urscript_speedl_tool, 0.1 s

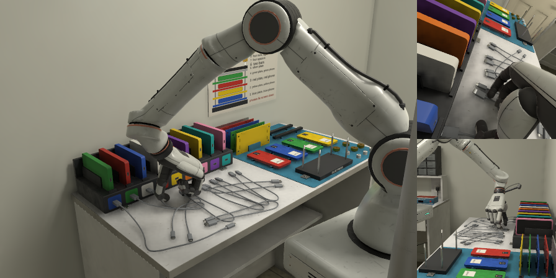R -102 565 1059, -15 98 9, 87 9 49, 34, tips 22 28 162, 22 104 162, 9 62 105, -14 57 94, -30 56 84. Base. Camera 572, -1 34 94, 100 2 0

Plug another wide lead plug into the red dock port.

speedl(in_tool([0.002, -0.031, -0.003, 0.00, 0.00, 0.00]), a=5)
rq_move(190)
set_thumb([0.000, 0.000, 0.000])
set_index([0.000, 0.000, 0.000])
set_middle([0.000, 0.000, 0.000])
set_ring([0.000, 0.000, 0.000])
set_little([0.000, 0.000, 0.000])
set_base([0.000, 0.000, 0.00])
